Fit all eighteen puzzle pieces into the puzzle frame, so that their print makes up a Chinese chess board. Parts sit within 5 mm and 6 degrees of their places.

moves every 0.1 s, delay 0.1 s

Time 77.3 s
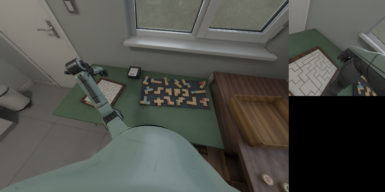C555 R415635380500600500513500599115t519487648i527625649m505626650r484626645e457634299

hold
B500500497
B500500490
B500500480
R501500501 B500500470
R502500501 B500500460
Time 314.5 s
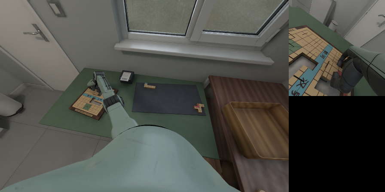C555 R384686395500600501406500535012t523534629i524577631m508553577r487551567e459617317

Rt500499500i500501500
Ri500501500
Rt500495500i499505500m500500501r500500501
Rt500497500i499506500m500499506r500498506
Ri499506500m500500507r500499506
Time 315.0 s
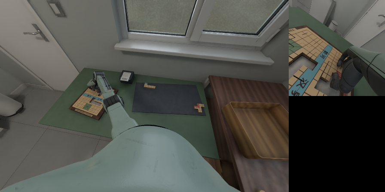C555 R384686395500600501406500535015t523532629i524579631m508553577r487551568e459617317

Ri499504500m500500507r500499507
Rm500500507r500499506
Rr500499505
Rm500500504r500499504
Ri499500500r500500502
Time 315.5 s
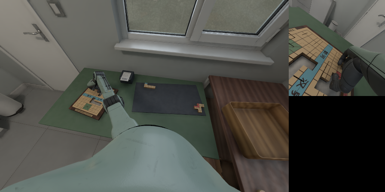C555 R384686395500600501406500535020t523530629i522585630m508552588r487548578e459617317

R500498500i500499500
R500494500
R500489500i500498500
R500485499
R502485499
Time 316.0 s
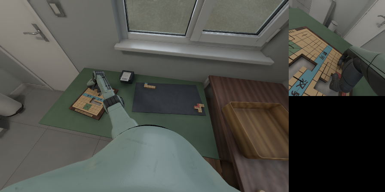C555 R384684395500600501406500535020t523530629i523584630m508553589r487548580e459618316

R506488499500501500500
R516493498500503500500
R528497496499505500500
R539499494499506500500
R547500493500507500500
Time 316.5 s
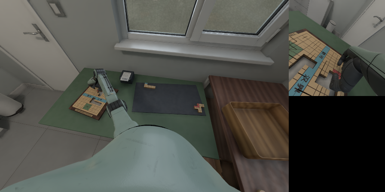C555 R391678394500600501408499539019t523530629i523583630m508553589r487548580e464626312

R552501492500508499500
R556501491499509499500
R559501490499509500500
R560501490499509500500
R560501491499509499500
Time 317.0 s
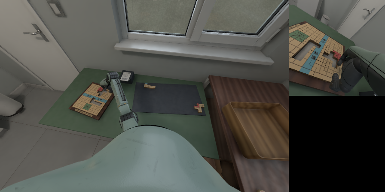C555 R423678389499600501416499554019t523530629i523583630m508553589r487548580e483646298

R561501491499510499500
R561501491499510499500
R561501491499509499500
R561500491499509499500
R560500491499510499500
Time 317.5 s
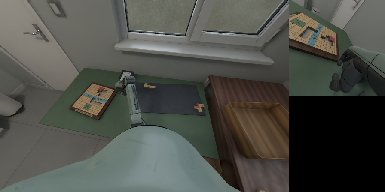C555 R452678384499600501426499567019t523530629i523583630m508553589r487548580e495653289

R560501491499510499500
R561501491500510499500
R561501491500509499500
R561500491499509499500
R561500491499510500500
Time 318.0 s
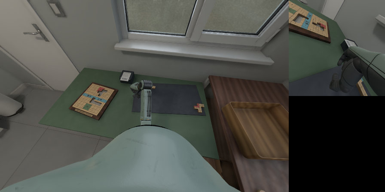C555 R485678379500600501439499580019t523530629i523583630m508553589r487548580e505657279

R561501491499510500500
R560501491500510499500
R561500491500510499500
R561500491499509499500
R561500491499509499500
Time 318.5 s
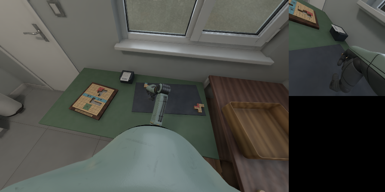C555 R518678374499600501456499590019t523530629i523583630m508553589r487548580e514659274

R560500491500510499500
R560500491500510499500
R560500491499510499500
R561501491499510499500
R561500491500509499500
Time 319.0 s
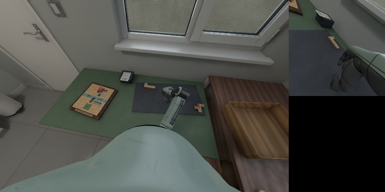C555 R552678368499600500473500596019t523530629i523583630m508553589r487548580e524657274

R560500491500509499500
R560500491500510499500
R560500490500510499500
R559500490500510499500
R560501491500510499500
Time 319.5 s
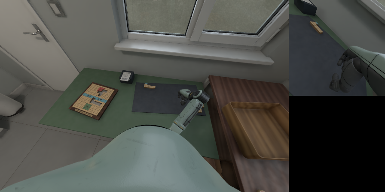C555 R588679362499600500492500600019t523530629i523583630m508553589r487548580e540651277

R560503491500510499500
R560505491500510499500
R557506491500509499500
R551507492500508499500
R542508493500507499500
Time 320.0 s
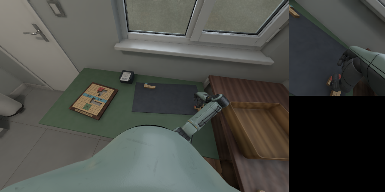C555 R618681358499600500509500600019t523530629i523583630m508553589r487548580e553644278

R529508495500505499500
R517507498500503499500
R507505500
R502502501
R500501501
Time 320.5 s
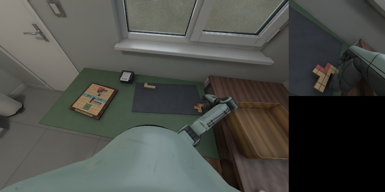C555 R632685355499600500517500599019t523530629i523583630m508553589r487548580e561639279

R499500500500500499500
R499500500
hold
R500501500
R500504500
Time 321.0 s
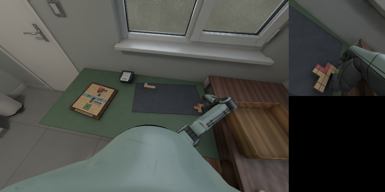C555 R632685356500600500517500599019t523530629i523583630m508553589r487548580e560639279

R500508501
R499511501
R499511500
R500508500
R500505500
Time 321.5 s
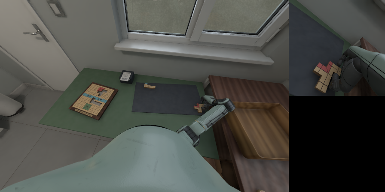C555 R632689356500600500517500599019t523530629i523583630m508553589r487548580e560640279

hold
hold
hold
Rt499502500i500498500
Rt500504500i501495500
hold
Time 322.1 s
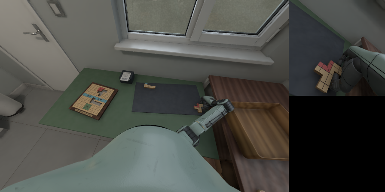C555 R632691356500600500517500599019t523530629i523583630m508553589r487548580e560640279

Rt500503500i501495500
Rt500502500i501495500
Rt500498499i500499499
Rt500503498i500496498m500500498r500500498
Rt501509496i501492496m500499496r500500496
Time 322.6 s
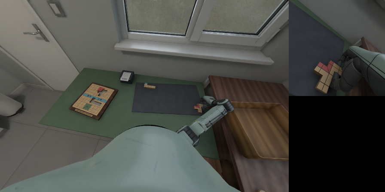C555 R632691356500600500517500599013t522533629i524577631m508553589r487548580e560640279

Rt501512496i502490496
Rt501510496m500500496r500500496
Rt501512496i502488495m500500496r500500497
Rm500500496r500500497
Ri502487495m500500496r500501497
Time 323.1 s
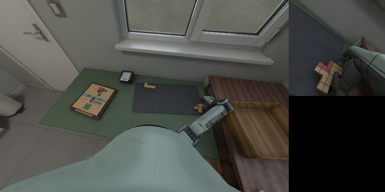C555 R632691356500600500517500599011t523535628i524577630m508552584r487548574e560640279

R500498500
R500493500m500500496r500501497
R500487500
R500480500m500501497r500501497
R497476500
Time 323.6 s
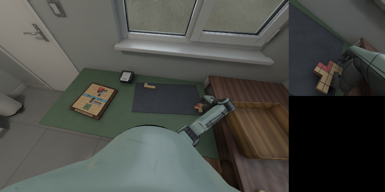C555 R632687356500600500517500599010t523535629i524576631m508552578r487550570e560639279

R489480502
R479487504m500501499r500502499
R466494506500501501500
R455498508
R447500509500501500500
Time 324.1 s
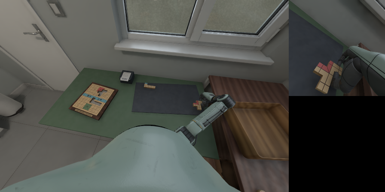C555 R623679357500600500517500599011t523535629i524576631m508554576r487552567e554643279

R442500510500502500500
R440501511
R441500511500501501500
R441500510500501501500
R441500510500501501500
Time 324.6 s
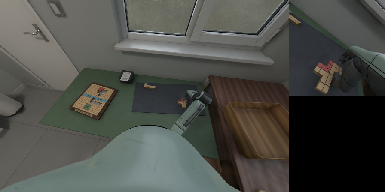C555 R592679363501600501520499598011t523535629i524576631m508554576r487552567e535654275

R441500511500501501500
R441500511500501501500
R441500511500502501500
R441500510
R441500510500501501500
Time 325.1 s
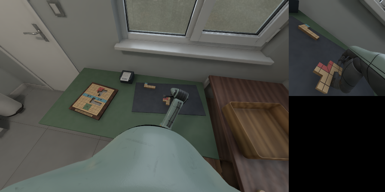C555 R555679369500600501524499597011t523535629i524576631m508554576r487552567e516660269

R441500511500501501500
R441500511500501501500
R441500510500501501500
R441500510500501501500
R441500510500501501500
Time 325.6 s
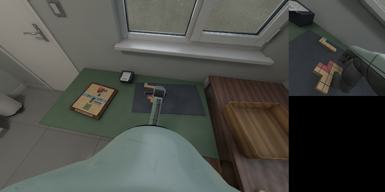C555 R523679375500600501526499597011t523535629i524576631m508554576r487552567e507661268

R441500511500502501500
R441500511
R441499511501501501500
R441500510
R441500510500501501500
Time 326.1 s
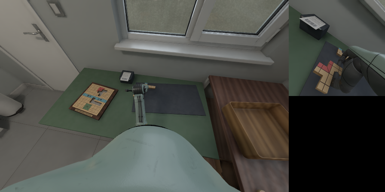C555 R490679381499600501529499596011t523535629i524576631m508554576r487552567e498659274

R441499510500502501500
R441499511
R441500511500501500500
R441499510500501500500
R441499510500501501500
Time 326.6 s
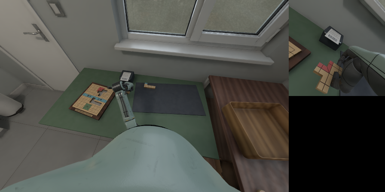C555 R460679386500600501532499595011t523535629i524576631m508554576r487552567e487655282

R441500510501501501500
R441501511501501501500
R441503510500501501500
R444504510500501501500
R450504509501501501500
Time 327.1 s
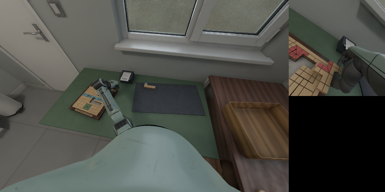C555 R427680392499600501534499594011t523535629i524576631m508554576r487552567e469644293

R458504507501501501500
R471504505
R484503504
R494502502
R499502500
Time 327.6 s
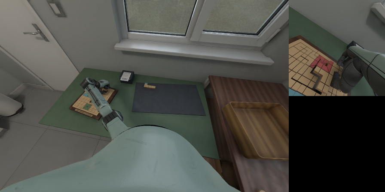C555 R407682395499600502535499594011t523535629i524576631m508554576r487552567e457633299

hold
hold
R500503500501501500500
R500506500
R500506499501501500500t502511496i502487493
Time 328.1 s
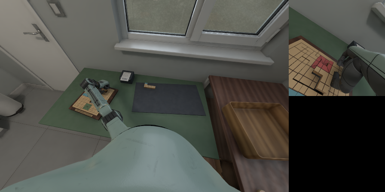C555 R407683395499600502536498593011t523535629i524576631m508554576r487552567e456633299

R500504500
R500503500
R500503500
hold
hold
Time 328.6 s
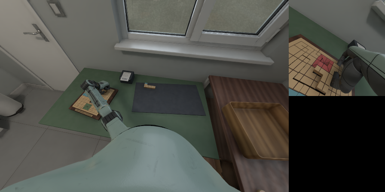C555 R406686395499600503537497593011t523535629i524576631m508554576r487552567e456634298

R500501500500500499500
hold
hold
R500499500
R500497500
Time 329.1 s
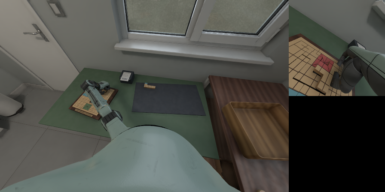C555 R407686395499600503537497593012t523535629i524576631m508554576r487552567e456633299

R500496500
R500495500
R500495500500500499500
R500496500500500497500
R500496501499500496500
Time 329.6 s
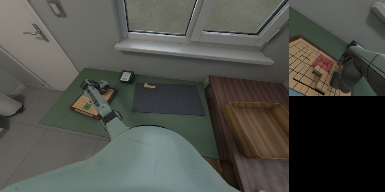C555 R407684395500600503537497593012t524534629i524576630m508554576r487552567e456633299

R500496501498500496500
R500497500499500496500
R500498500500500497500
hold
hold
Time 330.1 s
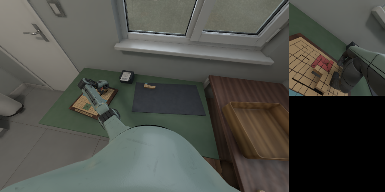C555 R407683395507600502536496593012t524534629i524576630m508554576r487552567e453630300

hold
hold
R501502500499498502500
R501504499499497503500
R501504499499497503500
R500503500
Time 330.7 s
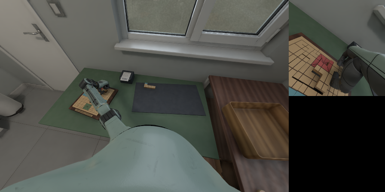C555 R407684395505600501534498594012t524534629i524576630m508554576r487552567e454631300

R500503500500499501500
R499503500500499501500
R500502500500500500500
R501500499500501500500
hold
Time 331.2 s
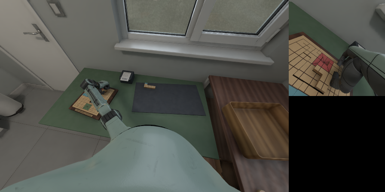C555 R407685395503600500532499595012t524534629i524576630m508554576r487552567e455632300

R501500499
R501500501
hold
R500500501
hold
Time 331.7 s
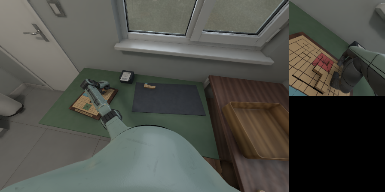C555 R407686395503600500533499594012t524534629i524576630m508554576r487552567e456632300

R499500500
R499500500500499500500
hold
R501500499500501500500
R501501499500501500500t499511496
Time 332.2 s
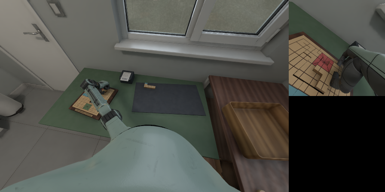C555 R407686395503600500532499595012t524534629i524576630m508554576r487552567e456632300

R500502500
R500502500
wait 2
R500500500
Rt501509497i502490495
Rt500503499i500496498
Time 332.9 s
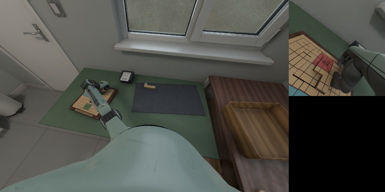C555 R407687395503600500533499594012t523534629i524576631m508554576r487552567e455632300

Rt500499500i500501500
hold
Rt500499500i500501500
Rt500499500i500501500
Rt500497500i500503500
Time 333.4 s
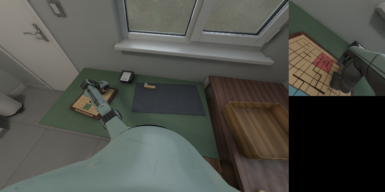C555 R407686395503600500533499594014t523533629i524578631m508554576r487552567e455632300

Rt500494501i499506500m500499504r500498503
Rt500495500i499507500m500499507r500497507
Rm500500507r500497508
Rt499499499i500501500m500500507r500498508
Rt499501499i500499500m500500507
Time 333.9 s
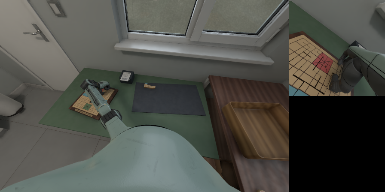C555 R407686395503600500533499594023t523527629i523585630m508553584r487549576e455632300

Ri500498500r500500503
Rt500502500r500500502
hold
R500496500i500499500
R500492500m500500501
R500487500
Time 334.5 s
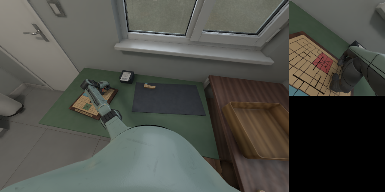C555 R407686395503600500533499595020t522529629i523583630m508553589r487548580e455632300

R501483500i500501500
R504485500
R510490500500499500500
R521495501
R532498502500499500500
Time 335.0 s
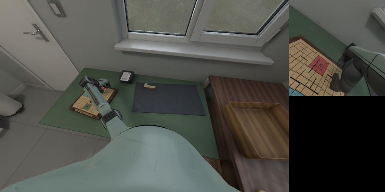C555 R409679395503600501532498595020t522530629i523583630m508553590r487548580e457633299

R543500502500498501500
R551501503
R555501504499498500500
R556500504499498500500
R556500505500498500500
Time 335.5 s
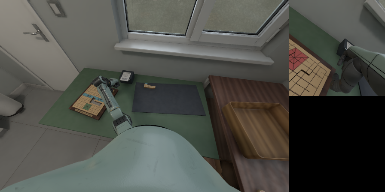C555 R433679397502600501529499596020t522530629i523583630m508553590r487548580e471643296

R555500506500498500500
R555500507500498500500
R555500509500498500500
R555500509500498500500
R556500510500498500500
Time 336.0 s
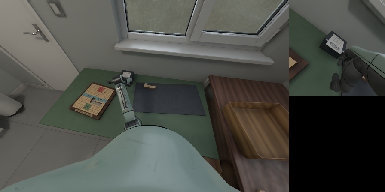C555 R464679400501600500525499597020t522530629i523583630m508553590r487548580e487649293

R555502510500498500500
R555502511500498500500
R555504512500498500500
R554506513500498500500
R549508512500498500500
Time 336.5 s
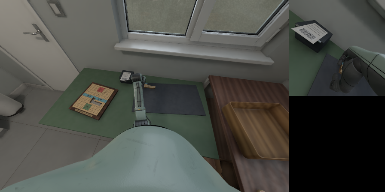C555 R497680407500600500520500598020t522530629i523583630m508553590r487548580e502650296

R542508510
R530507508
R518506505501500500500
R508505502
R502503500500500500500
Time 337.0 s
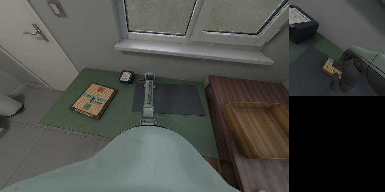C555 R514684411500600500518500598020t522530629i523583630m508553590r487548580e507648298

R500501500
hold
hold
R500504500
R500507500
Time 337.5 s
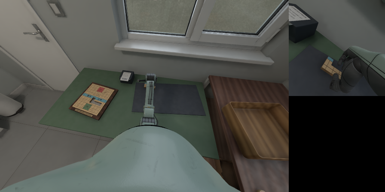C555 R515685412500600500518500598020t522530629i523583630m508553590r487548580e508648298

R500510500
R500511500
R500509500
R500506500
hold
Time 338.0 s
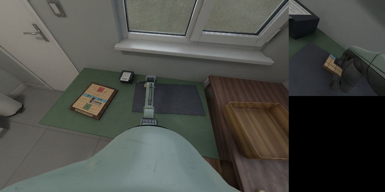C555 R515690412500600500518500598020t522530629i523583630m508553590r487548580e508649297

hold
hold
Rt500504500i500497500
Rt500505500i500495500
hold
Ri501495500
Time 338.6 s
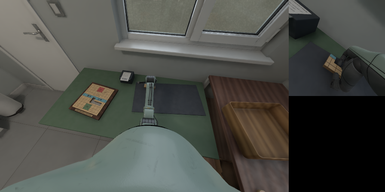C555 R515690412500600500518500598014t522533629i523580630m508553590r487548580e508649297

Ri501495500
Rt500499499i500498499
Rt501504497i501495497m500499496r500501497
Rt501510495i501491495r500500496
Rt501511496i502491496
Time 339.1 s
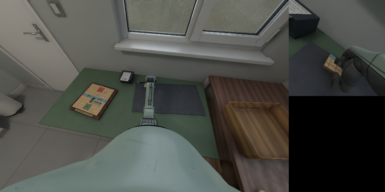C555 R515690412500600500518500598012t523534628i524577630m508552588r487549578e508649297

Rt501512496i502488495m500500496r500500497
Rm500500496r500500497
Rm500500496r500500497
Rm500500496r500501497
R500497500m500500496r500501497
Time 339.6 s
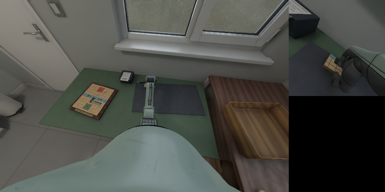C555 R515690412500600500518500598011t523535628i523577630m508552582r487548573e508649297

R500492500
R499485500m500501497r500501497
R499479499
R495479498
R489483496m500501499r500501498
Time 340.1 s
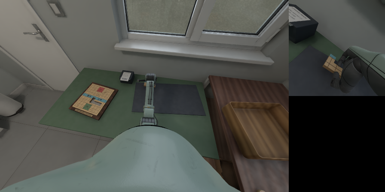C555 R514683411500600500518500598011t523535628i523577630m508553577r487550569e508648298

R478490492
R466496486500501500500
R456499482500502500500
R449500480500503500500
R445500479
